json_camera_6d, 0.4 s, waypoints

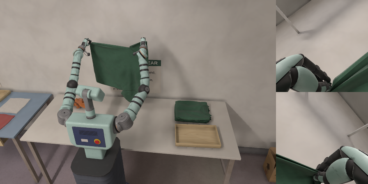R 51 -446 1873, 18 -32 93, -1 -95 -32, 0, tips 14 34 105, 18 41 105, 3 36 104. L -446 -471 2008, 37 -30 88, -4 94 33, 0, tips 12 -30 105, 18 -43 106, 3 -41 107. Base. Camera 1449, -6 -83 -55
{"right": {"position": [0.051, -0.446, 1.873], "rotation": [-0.984, -0.044, 0.172, -0.013, -0.948, -0.318], "gripper": 0.000, "thumb": [0.014, 0.034, 0.105], "index": [0.018, 0.041, 0.105], "middle": [0.003, 0.036, 0.104]}, "left": {"position": [-0.446, -0.471, 2.008], "rotation": [0.930, 0.160, -0.332, -0.043, 0.941, 0.334], "gripper": 0.000, "thumb": [0.012, -0.030, 0.105], "index": [0.018, -0.043, 0.106], "middle": [0.003, -0.041, 0.107]}, "base": [0.000, 0.000, 0.000]}

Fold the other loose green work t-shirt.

{"right": {"position": [0.049, -0.446, 1.871], "rotation": [-0.984, -0.044, 0.171, -0.013, -0.948, -0.319], "gripper": 0.000, "thumb": [0.019, 0.074, 0.077], "index": [0.013, 0.012, 0.086], "middle": [0.005, 0.024, 0.095]}, "left": {"position": [-0.447, -0.471, 2.008], "rotation": [0.930, 0.160, -0.332, -0.042, 0.941, 0.336], "gripper": 0.000, "thumb": [0.019, -0.072, 0.079], "index": [0.015, -0.016, 0.088], "middle": [0.005, -0.024, 0.095]}, "base": [0.000, 0.000, 0.000]}
